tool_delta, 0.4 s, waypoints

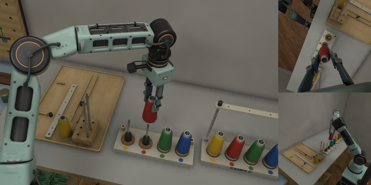R 91 749 683, -1 100 -1, -48 0 88, 41. Base. Camera 1028, 4 72 69, 100 -6 0

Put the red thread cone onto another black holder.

R500500591500500500494 B500500500
